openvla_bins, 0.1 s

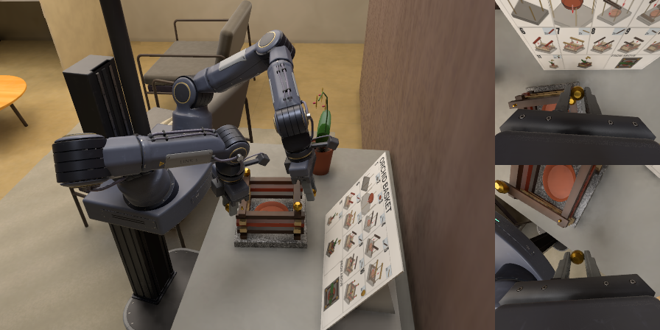R -47 108 1073, -4 69 72, 49 64 -59, 26. L 172 74 1107, 30 81 51, -27 58 -77, 25. Base. Camera 937, -6 -80 -59

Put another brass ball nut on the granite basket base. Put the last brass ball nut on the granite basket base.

128 128 128 128 128 128 0 128 128 128 128 128 128 0 128 128 129
